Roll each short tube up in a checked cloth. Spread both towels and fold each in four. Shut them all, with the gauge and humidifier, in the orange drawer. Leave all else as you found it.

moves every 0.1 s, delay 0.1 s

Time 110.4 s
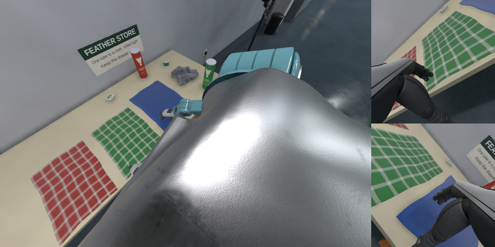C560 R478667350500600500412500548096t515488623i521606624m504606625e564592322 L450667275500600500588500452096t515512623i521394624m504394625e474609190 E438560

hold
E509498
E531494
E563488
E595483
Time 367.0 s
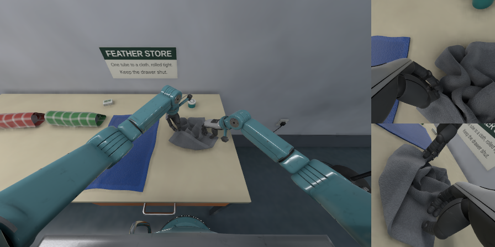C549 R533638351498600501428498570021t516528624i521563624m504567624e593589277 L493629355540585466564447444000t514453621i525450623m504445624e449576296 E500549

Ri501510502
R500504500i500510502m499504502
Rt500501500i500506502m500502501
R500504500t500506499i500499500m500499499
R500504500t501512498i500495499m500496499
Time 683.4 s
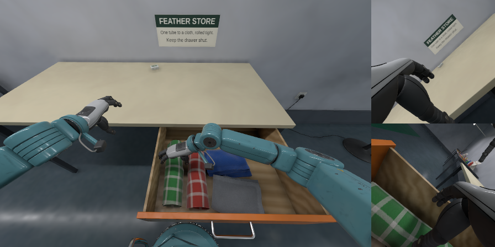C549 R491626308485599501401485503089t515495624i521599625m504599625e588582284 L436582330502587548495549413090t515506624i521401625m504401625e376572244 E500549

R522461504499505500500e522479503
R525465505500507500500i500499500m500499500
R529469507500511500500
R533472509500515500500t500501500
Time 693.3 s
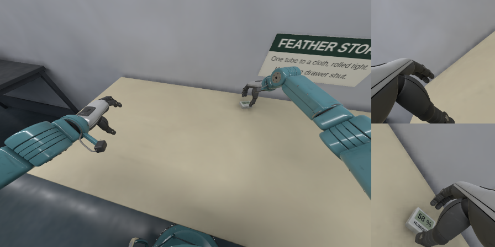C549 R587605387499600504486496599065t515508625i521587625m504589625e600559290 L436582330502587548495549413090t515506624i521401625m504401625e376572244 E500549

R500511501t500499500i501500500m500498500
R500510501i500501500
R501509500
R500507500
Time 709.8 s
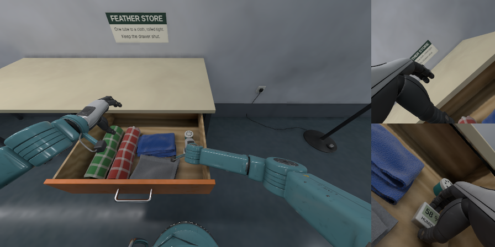C549 R506657336500600504500496600045t515515625i521574626m504575626e572591281 L436582330502587548495549413090t515506624i521401625m504401625e376572244 E500549

Rt500491500m500508500
Rt500492499
hold
Rt500500499
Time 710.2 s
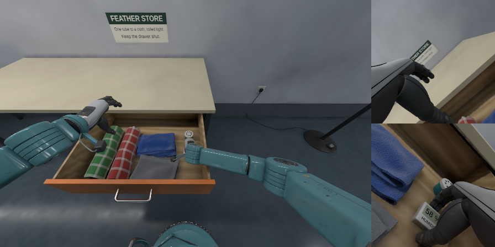C549 R506657336500600504500496600061t515507625i521583626m504583626e572591281 L436582330502587548495549413090t515506624i521401625m504401625e376572244 E500549

Rt500503500
Rt500504501
hold
Rt500502500
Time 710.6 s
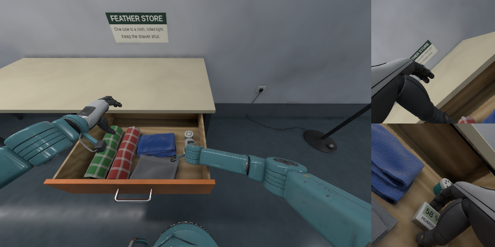C549 R506657336500600504500496600060t515509624i521583626m504584626e572591281 L436582330502587548495549413090t515506624i521401625m504401625e376572244 E500549

R500499501
R500496501
R500491500t500499500i500501500m500501500
R501487500
R501484500t500498500i500502500m500502500
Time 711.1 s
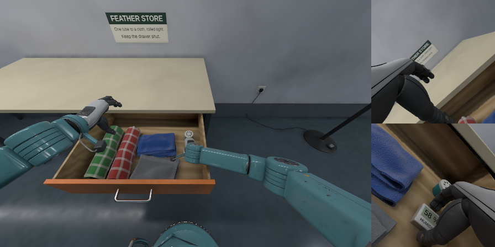C549 R506655336499600504500496600058t515510624i521583626m504584626e572591281 L436582330502587548495549413090t515506624i521401625m504401625e376572244 E500549

R501481500499500499500e504492507
R500478500e504491508
R499477500e504492507
R499475499e504492506
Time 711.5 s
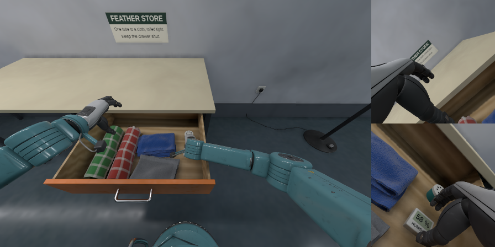C549 R506647336500600503500497600062t515509624i521585626m504585626e574588283 L436582330502587548495549413090t515506624i521401625m504401625e376572244 E500549

R499472496e505492506
R499468494e504491506
R499466493e503491506
R498466493e502490507
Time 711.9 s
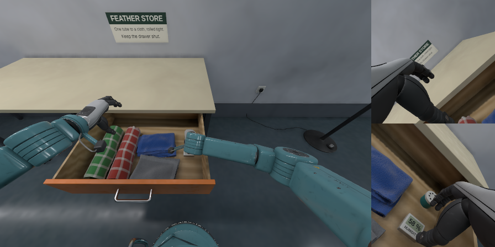C549 R506635334500600503500497600062t515509624i521585626m504586626e576584286 L436582330502587548495549413090t515506624i521401625m504401625e376572244 E500549

R498468492e501490507
R498473493
R499479495
R499487497
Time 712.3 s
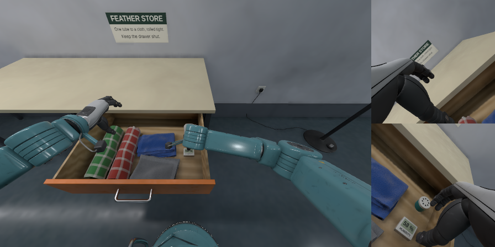C549 R505621332500600503500497600062t515509624i521585626m504586626e577581289 L436582330502587549495549413090t515506624i521401625m504401625e376572244 E500549

hold
hold
hold
hold
hold
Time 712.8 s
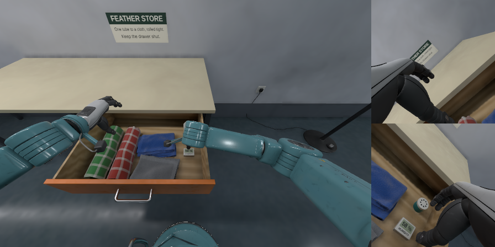C549 R505618331500600503500497600062t515509624i521585626m504586626e576580289 L436582330502587548495549413090t515506624i521401625m504401625e376572244 E500549

R499500501
hold
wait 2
R501492499t500499500 L500506506504499500500t500499500i500501500m500501500
R502483498i500501500m500501500 L500513513508498500500t500497500i500503500m500503500
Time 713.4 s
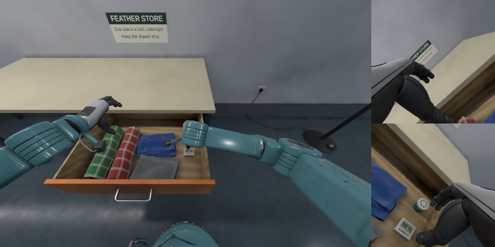C549 R505618331500600503500497600062t515509624i521585626m504586626e576580289 L436582330502587548495549413090t515506624i521401625m504401625e376572244 E500549

R503476498 L501520515512497499500t500495501i500503501m500501500
R505472498501500500500t500498500i500502500m500502500 L501524512515497499500t500498500i500502500m500502500
R509471499e507487507 L502526503517498499500t500499500m500501500
R513473498t500497500i500502500m500502500e511487506 L503526493517498500500t500495500i500503500m500502500
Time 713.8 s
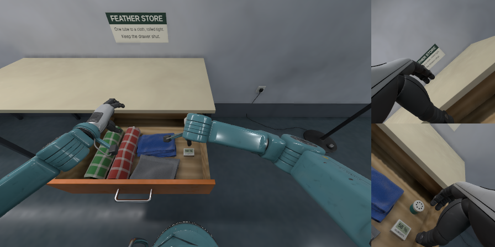C549 R506609330500600504500496600064t515508624i521586626m504587626e577577291 L436589336501578562499562422084t515502625i521404626m504403625e382582239 E500549

R519475498i500502500m500502500e516488502 L504526481517499500500t500496500i500503500m500505500
R523477498t500498500i500502500m500502500 L505525471518500500500t500496500i500505500e533526440
R525481499t500497500i500503500m500503500 L505520466516500501500t500496500m500505500e537520438
R525487499t500498500i500502500m500501500 L504516465514499501500i500504500m500505500e532510447
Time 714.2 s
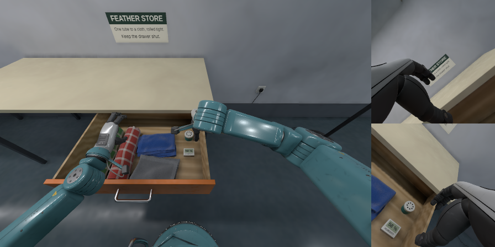C549 R513598329500600504500496600069t515505624i521589626m504589626e583572292 L438600330501560580501580440075t515498625i521408626m504407625e393594219 E500549

R525491499500500500500t500497500i500503500m500503500 L504510463510499501500t500496500i500504500m500505500
R525492498501500500500m500502500 L505506460506500501500t500497500i500504500m500505500
R525493497502500500500t500497500i500503500m500503500 L505502456505500500500t500497500i500504500m500504500
R525495498 L504501452504500500500t500497500i500505500m500505500
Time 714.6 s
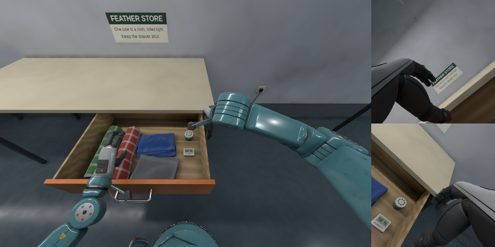C549 R524593329500600505500495600075t515502624i521592626m504592626e593569290 L440604314500548588500588452066t515494625i521413626m504413625e402594199 E500549

R525496498502500500500t500497500i500502500m500503500 L504501451504500500500t500497500
R524497498 L505502452504500500500t500496500i500504500m500504500
R523498499502500500500t501498500i500502500m500503500 L505502455504500500500i500503500
R521499499t501498500i500502500 L504504458503500500500t500496500i500503500m500503500
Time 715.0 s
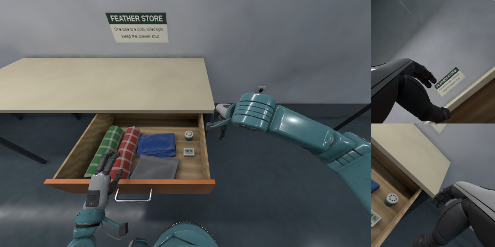C549 R535591328499600508500492600081t515499624i521594626m504595626e603568284 L442605294500544590500590456057t515491625i521418626m504418625e397583188 E500549

R520499500502500500500i500502500m500502500 L503509459502500500500t500501500i500501500m500501500
R519500500502500500500t500498500i500502500 L503514458t500496500i500503500m500502500
R517500499502501499500t500498500i500502500m500502500e517493488 L504518461t500500499i500501500
R515500499502500500500 L504522465t500499500i500501500m500501500
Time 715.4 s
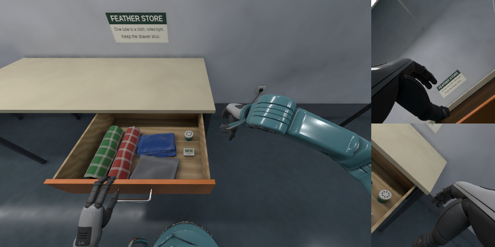C549 R544591328499599511500489599085t515497624i521597626m504597626e611567278 L444608275501541591500591459052t515488625i521421626m504421625e395575182 E500549

R513500500502500500500t500499500i500501500 L503524474t500495500i500504500m500503500
R510501500502500500500 L502524485t500499500i500501500m500501500
R507500500 L502525494t500495500i500503500m500502500
R506500500 L502525498t500499500i500499500m500499500
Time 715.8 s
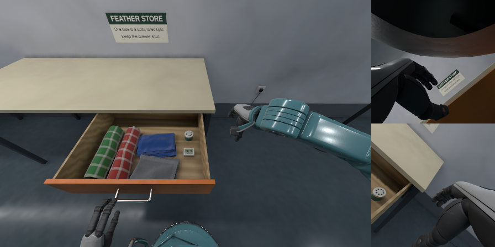C549 R549591328500599514500486599089t515495624i521599626m504598626e617564273 L445618264501541591500591459046t515485624i521424626m504423625e398576180 E500549

R505500500 L502526500e513515502
R504500500 L502526501t500501500
R503500500 L501525501
L501523500
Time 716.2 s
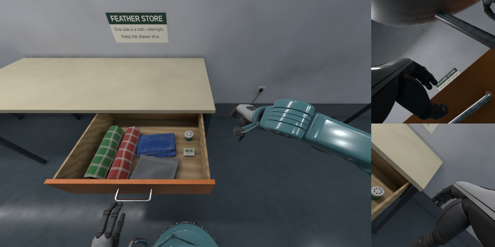C549 R551591328500599514500486599089t515495624i521599626m504598626e619564271 L446629263500540592500592460046t515483624i521423626m504422625e403582182 E500549

R501500500 L501519500
L500514500
L500508500
hold
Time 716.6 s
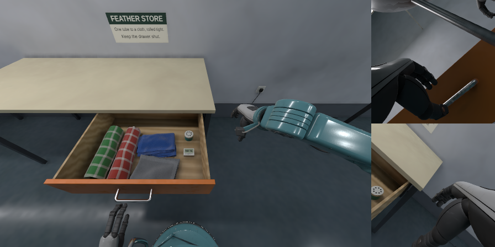C549 R552591328500599514500486599089t515495624i521599626m504598626e619564271 L447637264500540591500591460046t515484624i521423626m504422625e406587184 E500549

hold
L500502503t500499500m500501500
L500505506t500498500i500502500m500502500
L500507509t500496500i500503500
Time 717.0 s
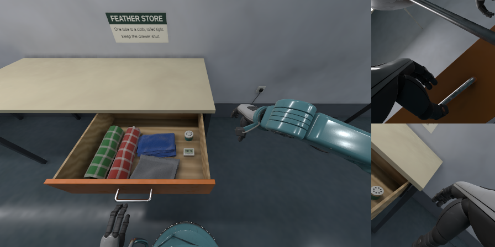C549 R552591328500599514500486599089t515495624i521599626m504598626e619564271 L447638264500541591500591459046t515484624i521423626m504422625e406588184 E500549

L500507510500500501500t500498500m500502500
L500506511t500497500i500502500
L500506510t500493499i500505499m500503499
L500505510t499500500i500501500m500501500
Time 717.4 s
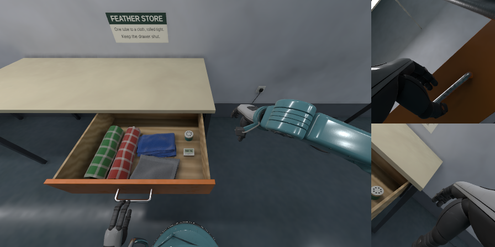C549 R552591328500599514500486599089t515495624i521599626m504598626e619564271 L447641268500541591499591459040t516481625i521426626m504425625e408591187 E500549

L500504510t500497500i500503500m500502500
L500503509t500499500i500501500
L500502507m500501500
L500502504t500494499i500504499m500502500
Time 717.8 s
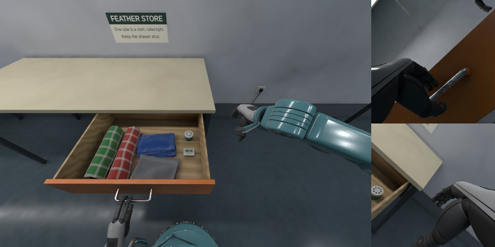C549 R552591328500599514500486599089t515495624i521599626m504598626e619564271 L447643272500540591499591460034t515477624i521429625m504427625e408593189 E500549

L500501503t499500500i500499500m500499500
L500500502t500496500i500502500m500501500
Lt500502500i500499500m500502500
Lt500498500i500501500m500501500
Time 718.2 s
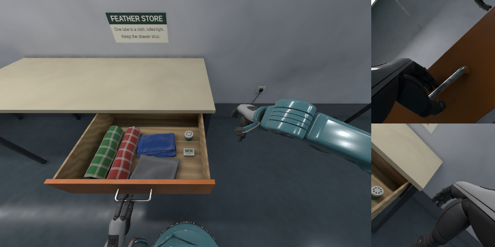C549 R552591328500599514500486599089t515495624i521599626m504598626e619564271 L447644274500541591499591459031t515475624i521430625m504427625e409594190 E500549

Lt500502500i500499500m500502500
Lt500499500i500501500m500502500
Lt500497500i500503500m500504500
Lm500504500
Lt500497500i500503500m500504500
